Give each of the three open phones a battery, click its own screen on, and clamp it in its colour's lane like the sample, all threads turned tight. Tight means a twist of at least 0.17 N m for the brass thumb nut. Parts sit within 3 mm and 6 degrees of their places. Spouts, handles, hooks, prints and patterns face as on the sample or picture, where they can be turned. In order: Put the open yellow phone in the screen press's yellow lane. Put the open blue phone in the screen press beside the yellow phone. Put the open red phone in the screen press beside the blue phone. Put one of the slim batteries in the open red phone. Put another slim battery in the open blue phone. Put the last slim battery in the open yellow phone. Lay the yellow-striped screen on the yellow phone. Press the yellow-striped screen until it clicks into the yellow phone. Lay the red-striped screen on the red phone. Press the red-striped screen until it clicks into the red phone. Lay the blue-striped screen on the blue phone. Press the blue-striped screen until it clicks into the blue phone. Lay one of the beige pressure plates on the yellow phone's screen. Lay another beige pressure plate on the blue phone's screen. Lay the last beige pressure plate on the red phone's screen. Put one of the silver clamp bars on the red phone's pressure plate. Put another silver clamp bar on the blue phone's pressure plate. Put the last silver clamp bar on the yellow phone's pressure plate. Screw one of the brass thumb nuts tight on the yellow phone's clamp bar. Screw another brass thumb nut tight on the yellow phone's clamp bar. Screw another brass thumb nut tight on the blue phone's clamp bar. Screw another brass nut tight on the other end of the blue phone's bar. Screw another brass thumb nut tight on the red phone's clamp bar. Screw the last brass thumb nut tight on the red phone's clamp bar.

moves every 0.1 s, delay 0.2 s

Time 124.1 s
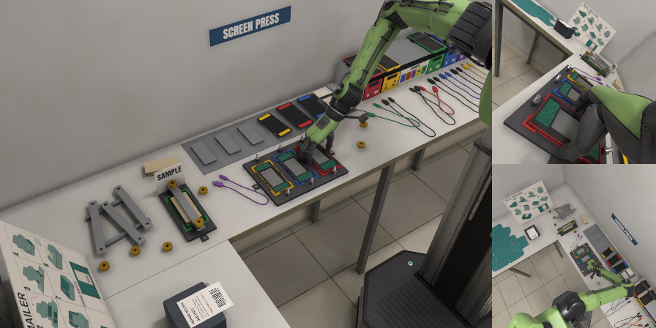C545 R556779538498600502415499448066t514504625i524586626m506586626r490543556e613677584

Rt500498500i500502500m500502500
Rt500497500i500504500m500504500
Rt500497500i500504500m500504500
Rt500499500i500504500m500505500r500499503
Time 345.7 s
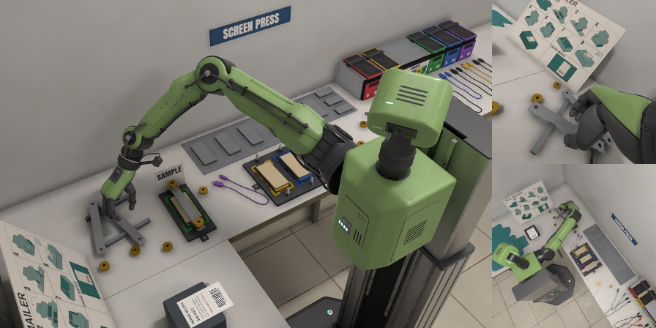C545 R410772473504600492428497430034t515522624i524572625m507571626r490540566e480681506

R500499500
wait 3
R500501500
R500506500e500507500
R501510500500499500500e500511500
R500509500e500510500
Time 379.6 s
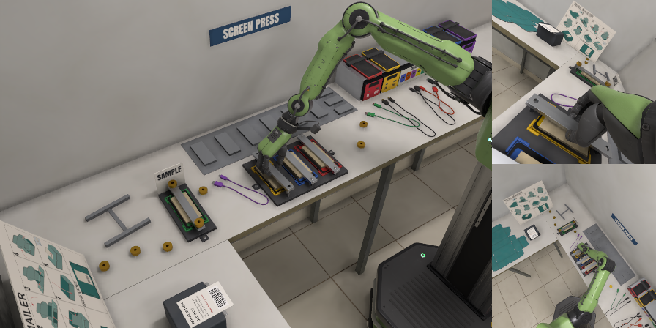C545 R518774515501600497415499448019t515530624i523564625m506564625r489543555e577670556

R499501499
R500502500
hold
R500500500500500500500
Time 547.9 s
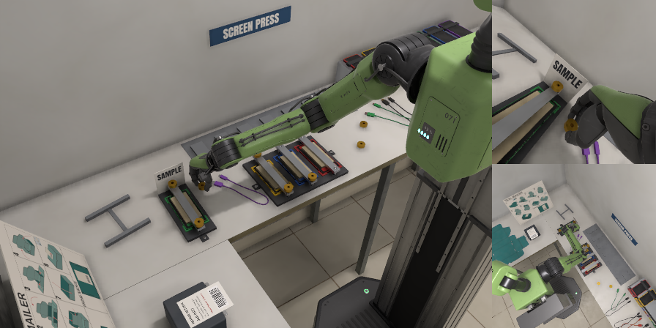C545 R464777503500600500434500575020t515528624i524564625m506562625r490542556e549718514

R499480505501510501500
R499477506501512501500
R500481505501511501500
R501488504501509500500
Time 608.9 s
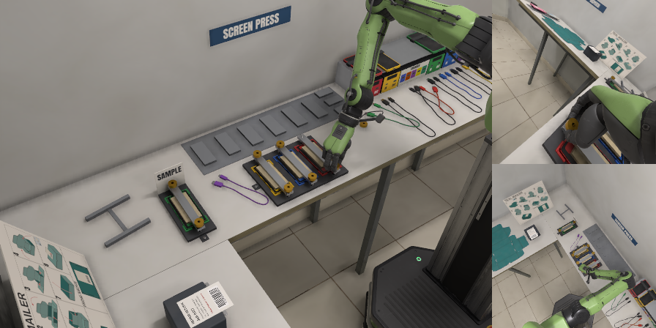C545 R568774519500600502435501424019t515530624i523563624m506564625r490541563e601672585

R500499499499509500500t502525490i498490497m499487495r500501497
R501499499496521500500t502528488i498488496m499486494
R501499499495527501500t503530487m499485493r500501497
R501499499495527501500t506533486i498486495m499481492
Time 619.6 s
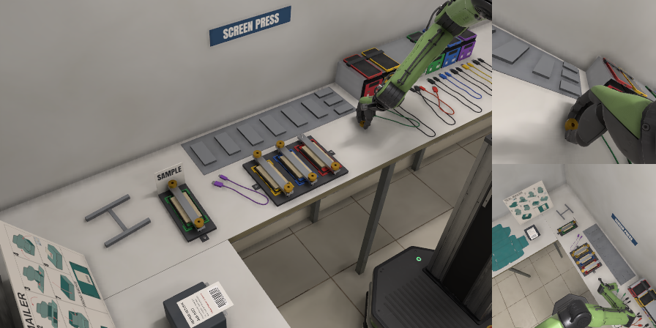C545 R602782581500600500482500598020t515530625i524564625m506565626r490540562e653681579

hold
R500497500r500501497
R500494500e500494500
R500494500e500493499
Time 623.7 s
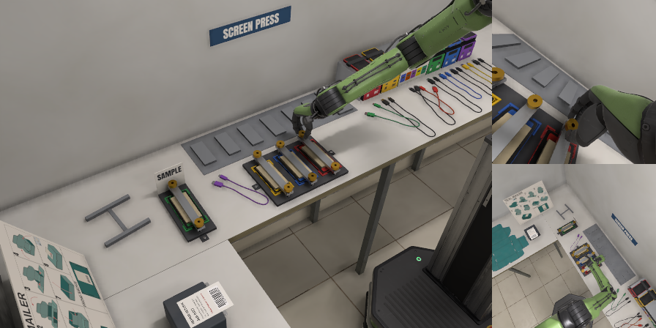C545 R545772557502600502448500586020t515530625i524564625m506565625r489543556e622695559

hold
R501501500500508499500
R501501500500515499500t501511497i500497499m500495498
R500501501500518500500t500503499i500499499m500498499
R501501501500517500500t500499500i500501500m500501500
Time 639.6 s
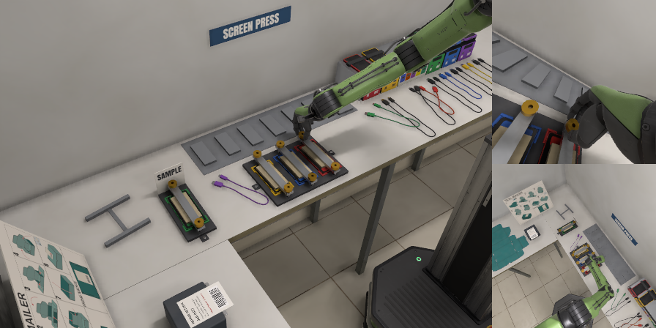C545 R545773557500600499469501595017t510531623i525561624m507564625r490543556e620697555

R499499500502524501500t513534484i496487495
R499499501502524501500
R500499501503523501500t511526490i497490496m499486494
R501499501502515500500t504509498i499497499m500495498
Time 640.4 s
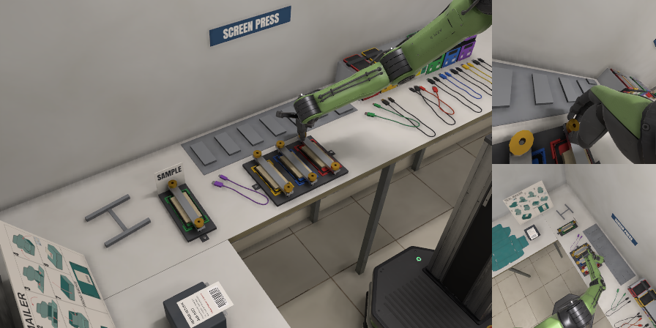C545 R545773557500600503521497598020t508529623i526563624m507566625r490543556e608698543

Rt503493500i499508501m500505500r500498504
Rt505494501i499505501m500503500r500499505
R501500500t504496501r500499505
R501500500t503499500i499501500r500499506
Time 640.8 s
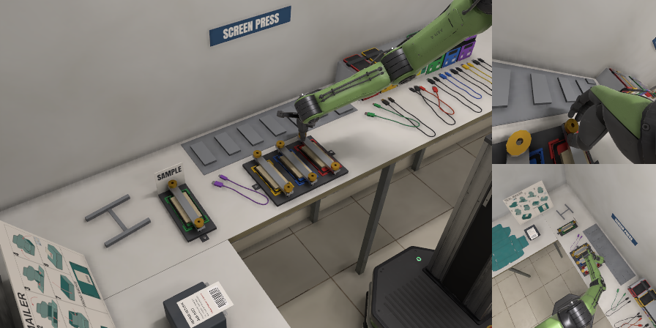C545 R545773557500600504522497598031t511524624i525569625m507570625r490542557e608698543

Rt501500500r500499505
R499500500500498500500r500499504
R499500500498485500500t501500500
R500500501497472499500r500500501
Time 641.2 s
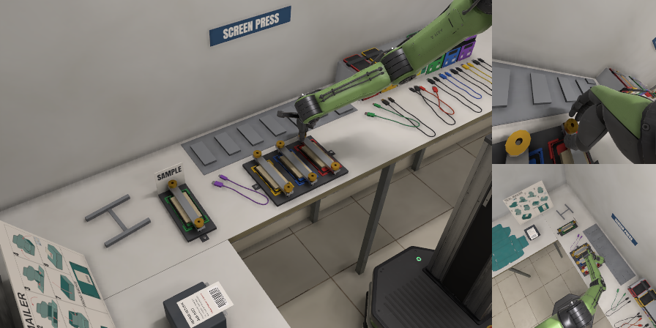C545 R545773557500600504521497598034t514522624i524571625m507571625r490541564e608698543

R502499501497467499500r500500501
R501499500498466500500
R500500499499465500500
R499500499500465500500
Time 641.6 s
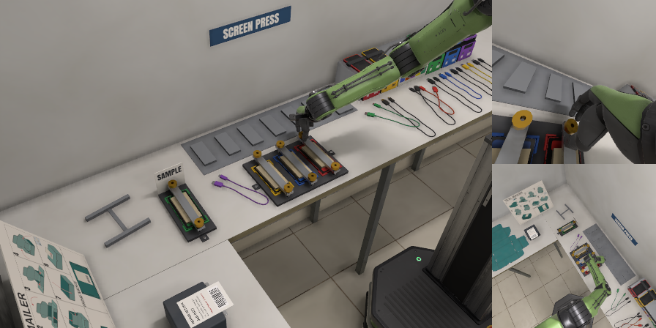C545 R546773557500600500481500598034t515522624i524571625m507571625r490540566e616698551

R500501499501466500500
R500501500501466501500
R501500499501466502500
R501500499502468502500t500503500i500497500m500496500
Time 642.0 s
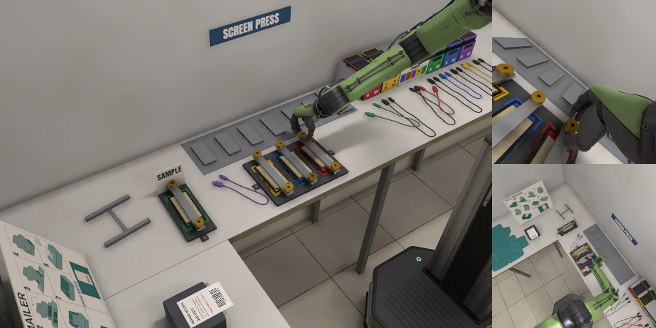C545 R545773557500600501433500575034t515522624i524571625m507571625r490540566e624694562

R500500499501480501500t500511500i500489500m500488500
hold
Rt500509500i500495500m500495500
Rt500505499i499498499m499496498
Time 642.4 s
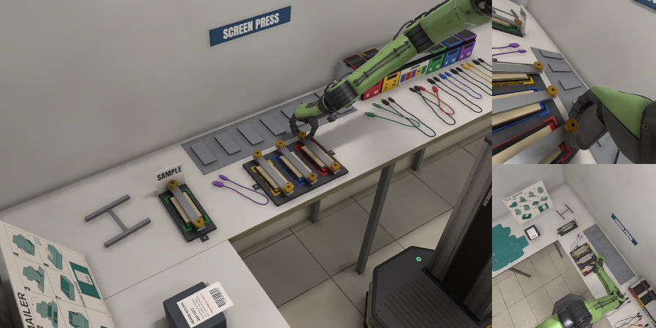C545 R546773557497600503411496545023t515527624i524565625m507565626r490540566e629689569

R501500500500500500500t502519494i498492497m499490495r500500498
Rt504531487i497485495m499483492r500500497
Rt504531487i497485495m499482492
Rt502522491i498489496m499486494r500500497
Rr500500497
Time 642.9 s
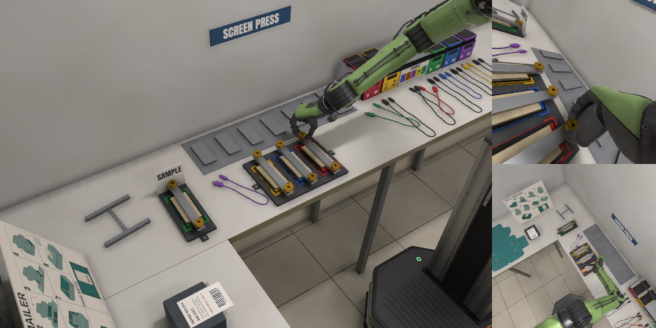C545 R545773557497600503411496545019t515530624i524563625m506564626r490540565e629689569

Rt502525490i498487496m500484493
Rt503529488i498486495m500483492r500500497
R500499500500502500500t503533485i498485494m499482491
R500499500499512499500t502526490i498488496m499485493r500501497
R499499499498522499500t502523492i498490497m499487494r500501497
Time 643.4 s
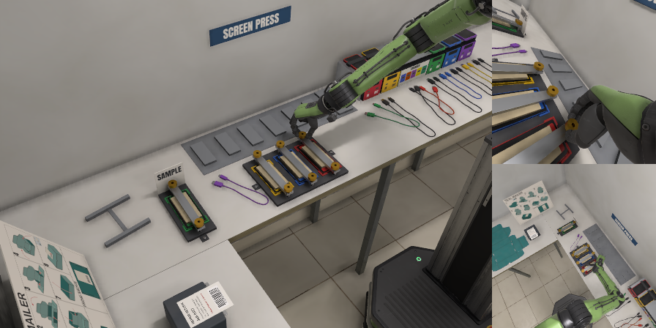C545 R545773557497600503411496545018t515530624i524563625m507564626r490540560e629689569

R499500499498527499500t503526490i498489496m500485493
R499499499498526499500t506530488i498488496m499483492r500501498
R500499499499516499500t509533485i497488495m498480491
Rt511533486r500502499
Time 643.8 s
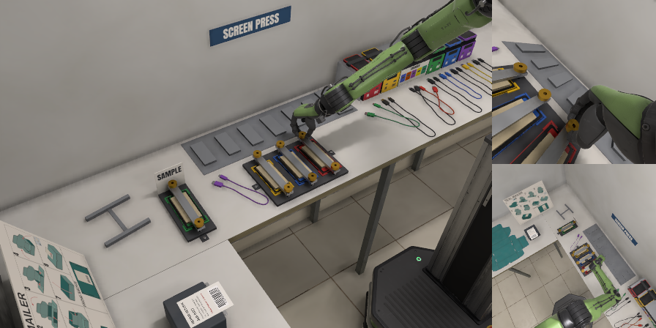C545 R545773557499600500430499571018t510530623i524560624m507565626r490542557e626692565

R501499500500501500500t512533486
Rt513532486i497488495
R500499500500502500500
R500499501500512499500
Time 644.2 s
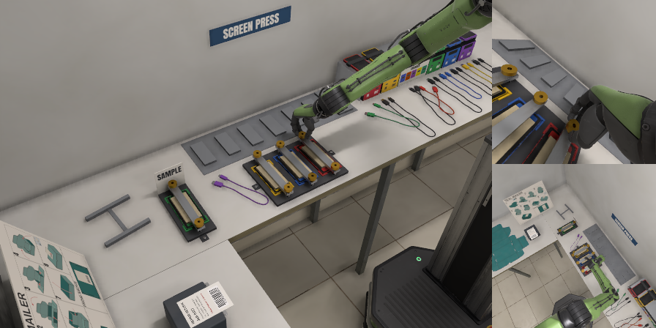C545 R545773556500600500437500577016t509531623i524560624m504563625r490543555e625694562

R500500501500522499500
R500500501500526500500t514533485
R501499501500527500500
R501499501501528500500
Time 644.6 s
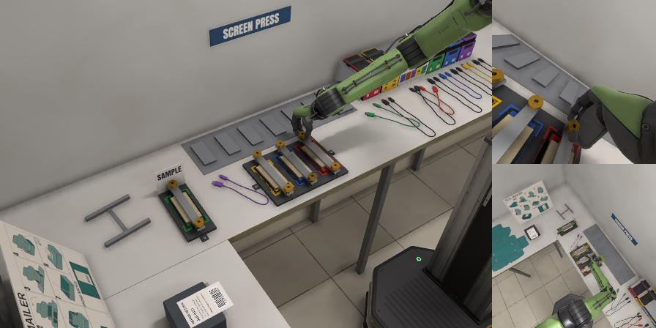C545 R545773556500600499454501589016t508531623i524560624m504564625r490544555e622696558

R501500501501528500500
R502500502502528500500t517533485m501480490
R502499501502526500500t515526491i498491497m501485493
R499499500501516501500t505509498i499496499m500496499
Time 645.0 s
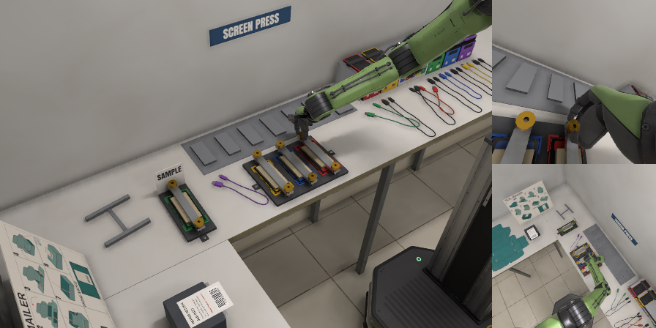C545 R545773557500600501493499600016t507531623i524561624m504563625r490544555e615698550

R497500500t498499500i500498499m499505502
R497500500500501500500t499498500i499500499m499506501
Rt501497500i500501500m499507501
Rt502496500i500503500m500506500
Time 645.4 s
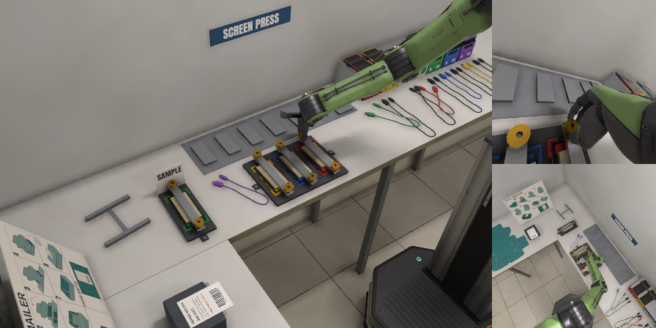C545 R545773557500600502512498599018t505530623i525562625m504563625r490544555e610699545

R500500499t506492501i500508501m501506500r500498504
R502500500t508494501m502504500r500497506
Rt507497501m502502500r500498507
R501500500r500499506
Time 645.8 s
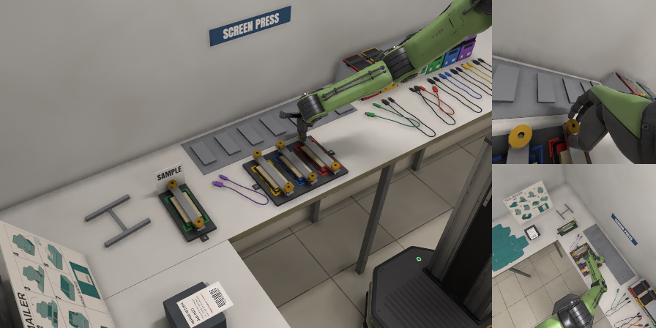C545 R545773557500600502512498599031t509523623i525568625m504570626r490542557e610698545

Ri499501500r500499505
hold
Rt501500500
R501499499
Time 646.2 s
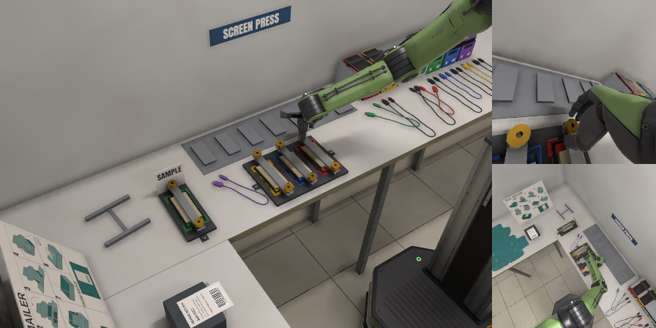C545 R545773557500600502512498599035t514522624i524571625m506572626r490540564e610699545

R501494499501500500500
R499487499
R491476495501495500500
R483467490500489500500
R478465486499486499500
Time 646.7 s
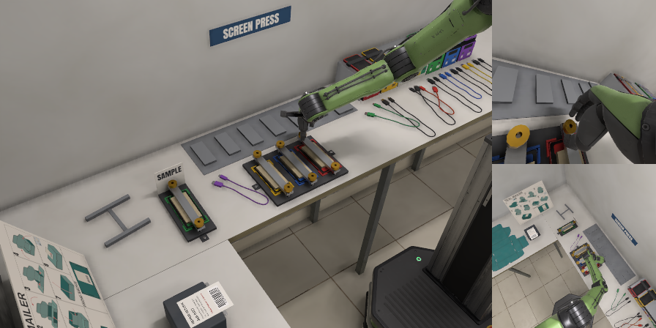C545 R546772557500600503512497599035t515522624i523571625m506572626r490540566e611698546

R475467484499485499500
R473468484499484499500
R474469484499485499500
R479474487499488500500
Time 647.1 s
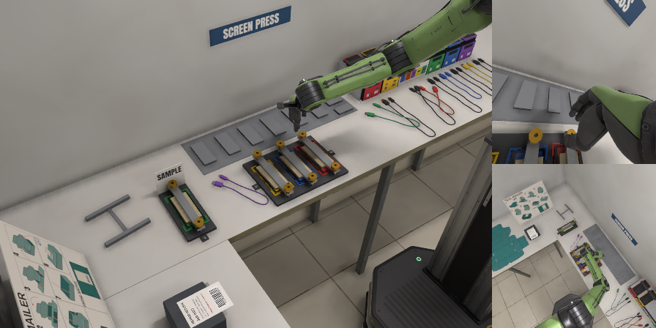C545 R536756551500600503493497600035t515522624i523571625m506572626r490540566e608696549

R485482490500491500500
R492490495500495500500
R498497498
hold
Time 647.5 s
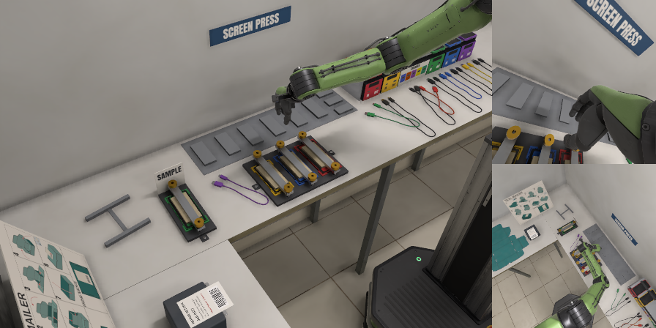C545 R527745546500600502474498597035t515522624i523571625m506572626r490540566e603693548

hold
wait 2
R500502500
R500508500e500508500
R500515500e500517500
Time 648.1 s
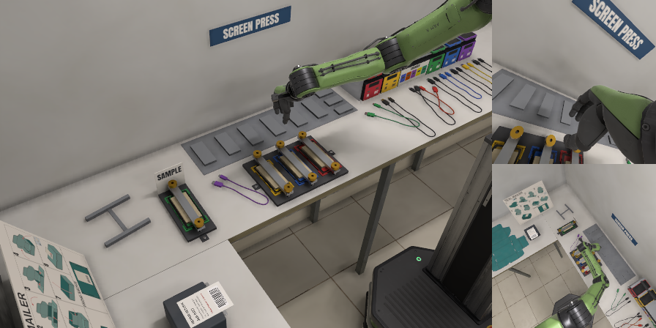C545 R526744545500600502473498596035t515522624i523571625m506572626r490540566e603693548

R500522500e500522500
R500526499e501523499
R500528499e501523498
R500524499e500522499
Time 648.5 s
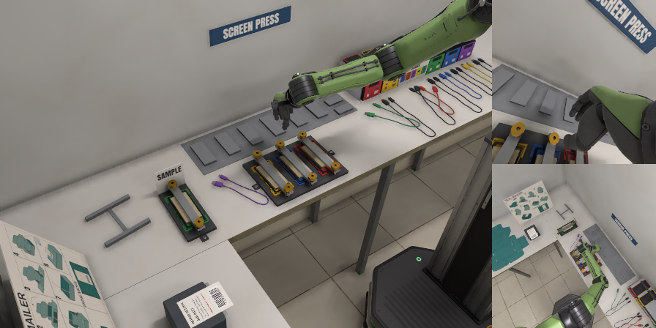C545 R526750546500600502473498596035t515522624i523571625m506572626r490540566e603699548

R500522499e500522500
R500522500e500521500
R500519500e500521501
R500511500e499516501
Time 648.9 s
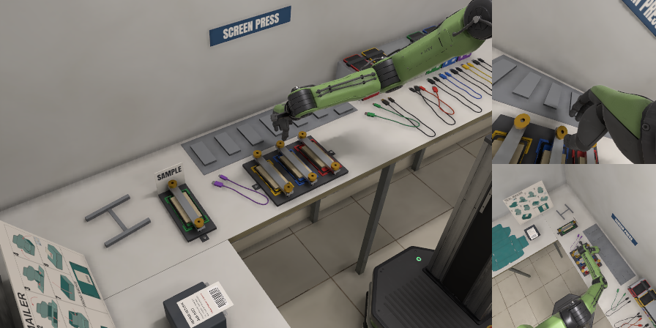C545 R526762545500600501473499596035t515522624i523571625m506572626r490540566e603709548

hold
R500500499
hold
hold
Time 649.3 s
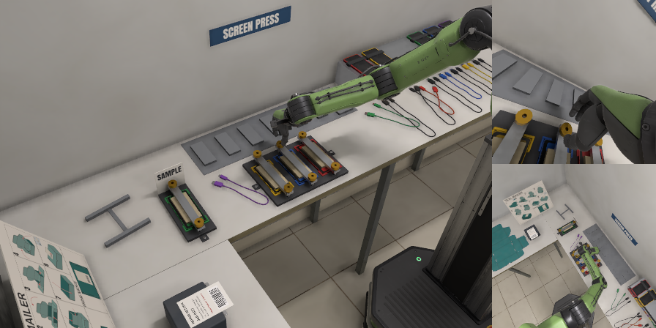C545 R526767546500600502473498596035t515522624i523571625m506572626r490540566e603716548

hold
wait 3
R500504500500495500500
R500507500500491500500
R500505500501489499500
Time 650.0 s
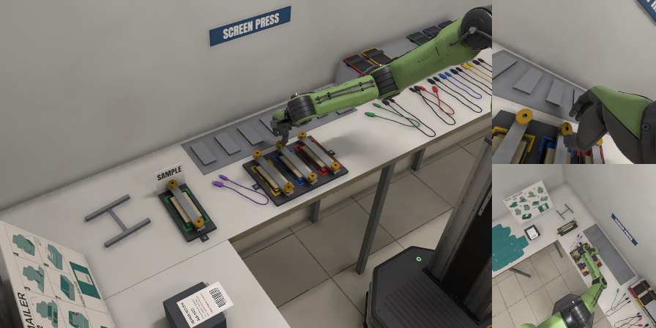C545 R526767545500600502473498596035t515522624i523571625m506572626r490540566e603716548

R500501500501489499500
R500500500502489500500
R500501499501489500500
R500503499501489500500
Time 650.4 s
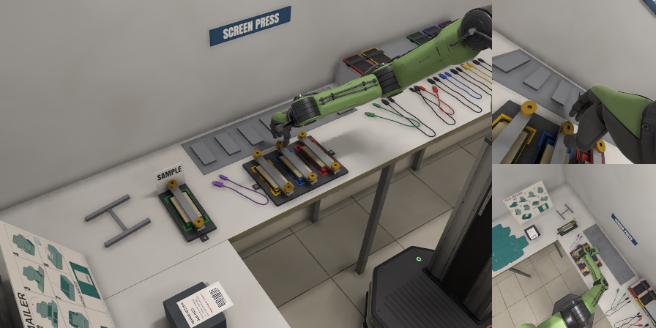C545 R526769545501600504456497590035t515522624i523571625m506572626r490540566e605716551

R500506500501489500500
R501509500501489500500
R501510499500490500500
R500506499500494500500
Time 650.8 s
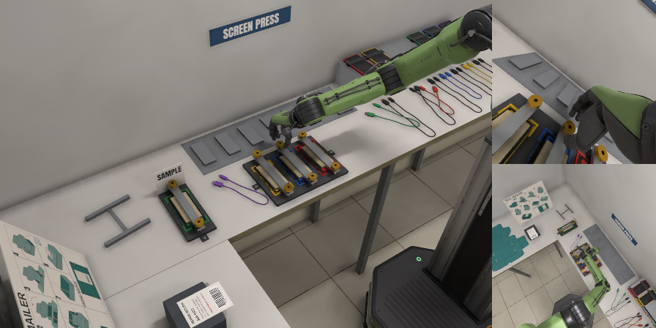C545 R526771545500600506443495582035t515522624i523571625m506572626r490540566e608716554

hold
hold
Rt500504500i500497500m500495499
Rt500511500i500489500m500488499
Rt500511500i500489500m500489500
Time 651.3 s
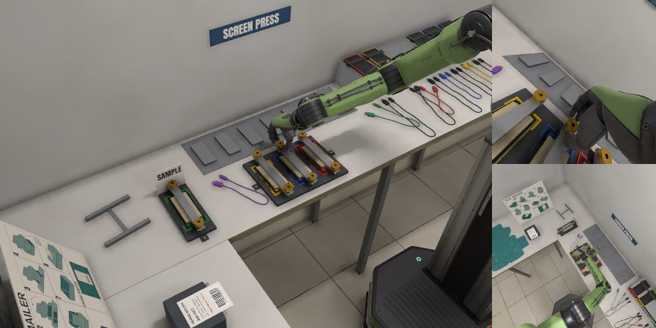C545 R526773545499600506436495576035t515522624i523571625m506572626r490540566e610716555

Rt500503500i500499500m500499500
Rt501512496i499496498m500495497r500501498
Rt503526489i498489495m500489493r500500497
Rt504533485i498484494m500484492
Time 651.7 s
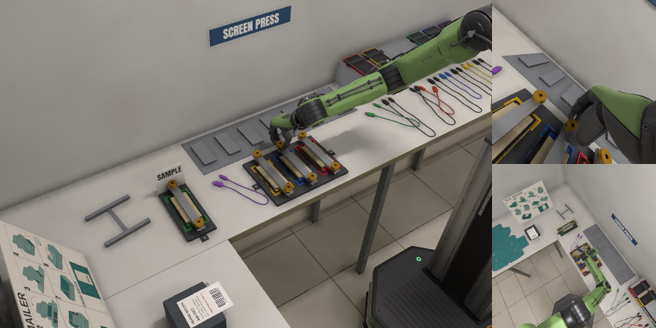C545 R526773545499600506436495577021t515528625i524565626m506564626r490540566e610716555

Rt504531486r500500497
Rt504532486i498483494m499483493r500500497
hold
R499499500500501500500r500500497
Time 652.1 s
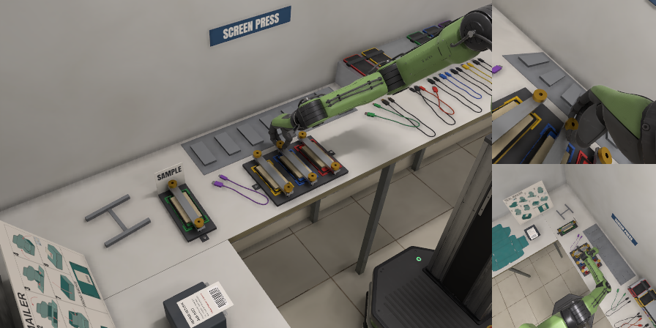C545 R526773545500600506436495577018t515531623i524565625m507564624r490540563e610716555

R499499500499508500500
R499499500497515500500
R499500500497518500500t505532486r500501498
R498499500497518500500
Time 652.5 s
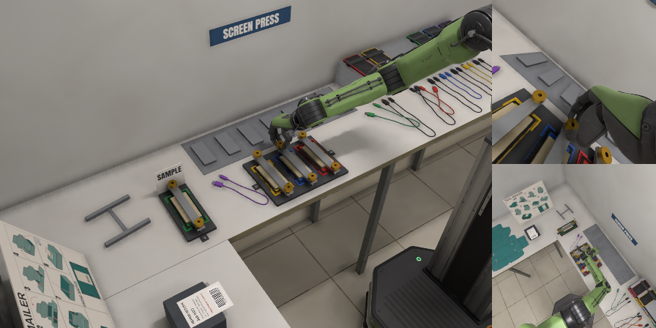C545 R526773545500600505440496580018t514531624i525564625m506563625r490540559e609717554

R499499500497518500500t509532486i497485495r500501498
R499499500498517501500
R499499500499511500500t513533485r500501499
hold
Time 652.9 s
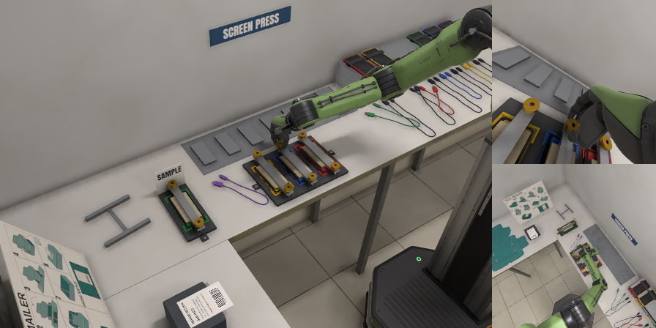C545 R526773545500600500463500593017t509531623i524562624m506564625r490541557e605717548

R500499500500501500500t516533485m499482492r500502499
hold
R499499500500502500500
R499499500499509500500t517534485
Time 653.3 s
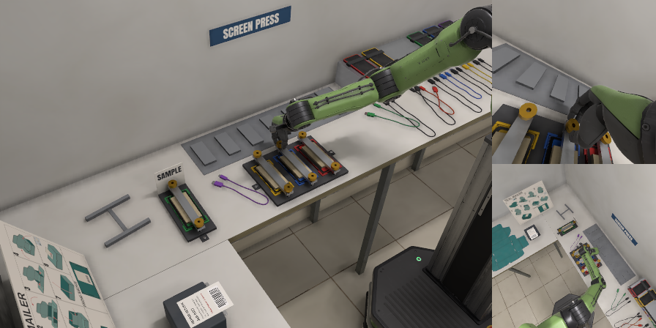C545 R526773545500600499472501596017t508531623i524561624m506564625r490542556e603717547

R499499500499516500500
R499499500499519500500
R499499500499519500500t519534484
R497499500499519500500
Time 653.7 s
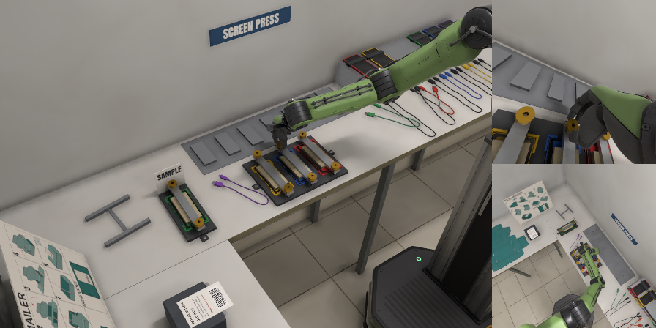C545 R526773546500600499483501599017t508531623i525561624m506564625r490544555e601717544

R497499500499520500500t520534484i496485494m500487494
R497499500500520500500
R499500501500519499500t511534483m500484492
R500500501501519499500t506531485m500482491
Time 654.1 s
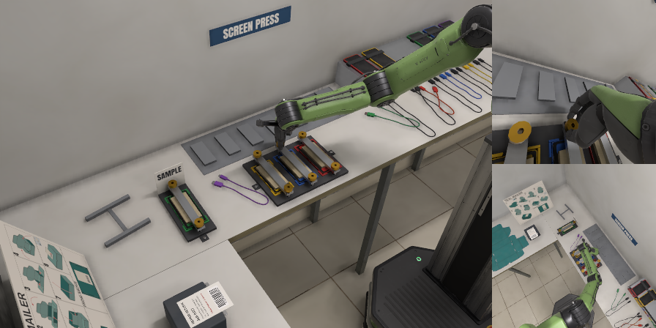C545 R526773545500600498511502599017t516530624i525562625m505563625r490544555e595716539

R502499497501518500500t491515494i497488496m500483493
R500498494501511500500t491511496i498488496
R500499494500504500500i499487496
Rm500485494
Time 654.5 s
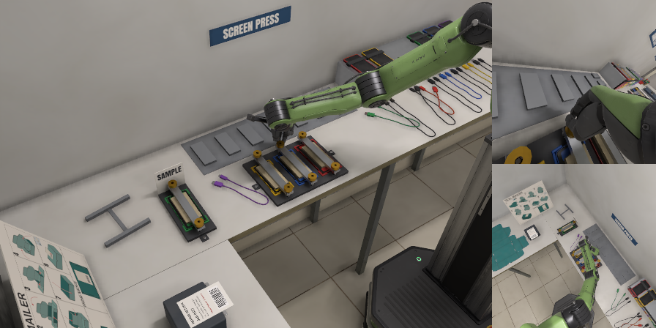C545 R526773547500600499538501593000t528552616i522558623m505558623r490544555e589712534

Rt491505498i499491497m500488495
R500499498500500500500t490500501i499494499m501491497 B500500500
R500499498i499494498
Rt491502500i500493498m500491496
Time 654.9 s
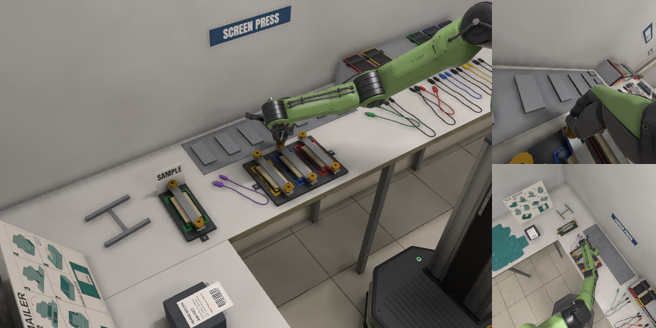C545 R526773547499600499541501591000t528552617i523556624m505558625r490544555e588712533

Rt491503499m499490495
R500500499500500500500
R500500499m500490496
hold
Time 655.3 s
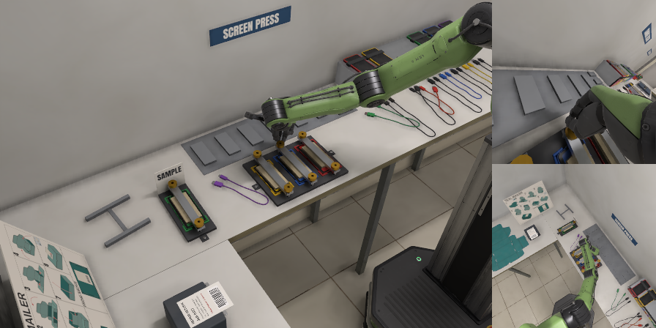C545 R526773548500600500542500591000t527551619i523556625m506557625r490544555e588711533

Ri498492497
Rt494502498
R499500495t493499500i499495499m500495497r500499501
R499501491499499500500t491486503i501504500m500504499r500498505
R499501490t489474505i501514501m500513500r500496507
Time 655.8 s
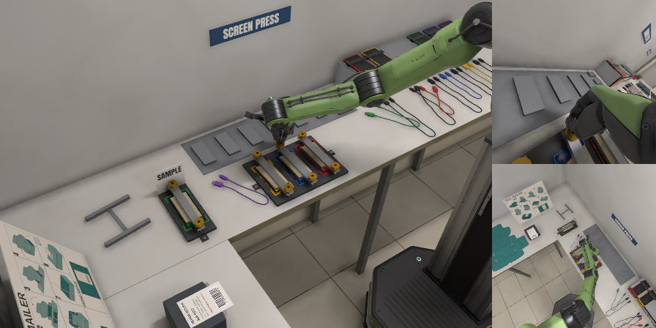C545 R526773548500600500542500591000t526550619i523557625m506555625r490544555e588711533

R500500491499499500500t489469506i501515501m500515501r500497507
Rt487465507m500513501r500499506
R502500491t485465506m500506500
R503502491t483464505i500501500
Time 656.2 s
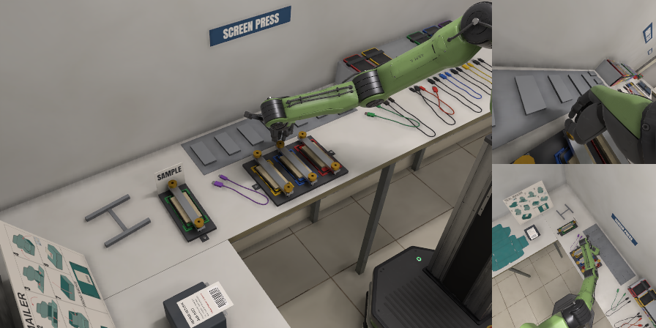C545 R525773548499600499542501591011t526544618i524570626m506568625r490540563e587711533

R502502497500499500500t491486501r500500501
Rt501505500i500499499
Rt505512500
Rt505511500
